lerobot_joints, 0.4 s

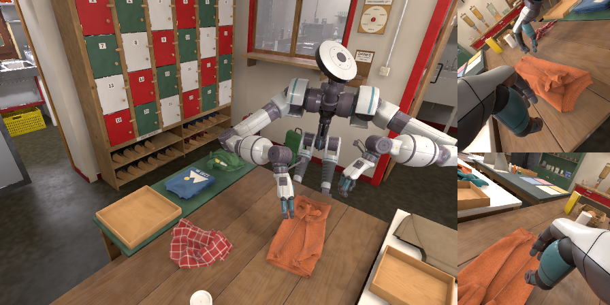R joints 88 40 -55 110 45 -71 55, 783 -59 116, 3 27 -96, 99 15 7, 34, tips 21 31 153, 30 85 155, 5 85 155. L joints 90 66 -59 140 59 -70 39, 555 163 139, -1 0 -100, -84 54 1, 34, tips 21 -31 153, 29 -85 155, 6 -85 154. Torso joints 351. Base. Camera 1667 4 902, -80 -32 -51, -38 92 2
{"right_j1.pos": 87.7, "right_j2.pos": 40.2, "right_j3.pos": -55.1, "right_j4.pos": 109.9, "right_j5.pos": 45.3, "right_j6.pos": -70.7, "right_j7.pos": 54.6, "right_grip.pos": 28, "right_thumb_x.pos": 21.5, "right_thumb_y.pos": 30.6, "right_thumb_z.pos": 153.0, "right_index_x.pos": 29.8, "right_index_y.pos": 84.8, "right_index_z.pos": 154.8, "right_middle_x.pos": 5.5, "right_middle_y.pos": 84.9, "right_middle_z.pos": 154.6, "left_j1.pos": 89.8, "left_j2.pos": 66.5, "left_j3.pos": -59.5, "left_j4.pos": 139.6, "left_j5.pos": 59.5, "left_j6.pos": -69.8, "left_j7.pos": 38.8, "left_grip.pos": 29, "left_thumb_x.pos": 21.4, "left_thumb_y.pos": -30.8, "left_thumb_z.pos": 153.3, "left_index_x.pos": 29.4, "left_index_y.pos": -85.4, "left_index_z.pos": 155.0, "left_middle_x.pos": 5.7, "left_middle_y.pos": -85.0, "left_middle_z.pos": 154.4, "t1.pos": 351.2, "forward.pos": 0.0, "left.pos": 0.0, "turn_left.pos": 0.0}

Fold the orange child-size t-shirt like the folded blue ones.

{"right_j1.pos": 87.2, "right_j2.pos": 43.1, "right_j3.pos": -56.9, "right_j4.pos": 119.4, "right_j5.pos": 44.1, "right_j6.pos": -76.4, "right_j7.pos": 56.3, "right_grip.pos": 29, "right_thumb_x.pos": 21.5, "right_thumb_y.pos": 30.0, "right_thumb_z.pos": 153.0, "right_index_x.pos": 29.8, "right_index_y.pos": 84.8, "right_index_z.pos": 155.0, "right_middle_x.pos": 5.5, "right_middle_y.pos": 85.1, "right_middle_z.pos": 154.7, "left_j1.pos": 89.6, "left_j2.pos": 62.8, "left_j3.pos": -60.4, "left_j4.pos": 139.2, "left_j5.pos": 56.8, "left_j6.pos": -71.9, "left_j7.pos": 40.8, "left_grip.pos": 29, "left_thumb_x.pos": 21.8, "left_thumb_y.pos": -31.3, "left_thumb_z.pos": 153.6, "left_index_x.pos": 29.4, "left_index_y.pos": -85.3, "left_index_z.pos": 155.0, "left_middle_x.pos": 5.8, "left_middle_y.pos": -85.5, "left_middle_z.pos": 154.8, "t1.pos": 351.3, "forward.pos": -0.1, "left.pos": -0.1, "turn_left.pos": 0.0}
